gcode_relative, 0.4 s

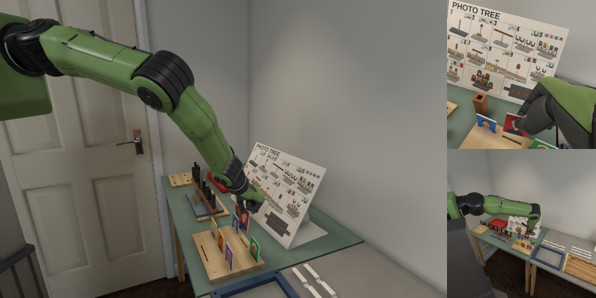R 280 -595 142, 23 27 -94, 58 -81 -9, 0, tips 15 41 124, 17 53 125, 7 44 69, -10 38 59. Base. Camera -411 -730 558, 92 27 -28, 27 -96 -3

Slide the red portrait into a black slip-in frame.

G91 G1 X3.9 Y-0.9 Z17.0 A8.0 B-2.5 C3.3 S0.2
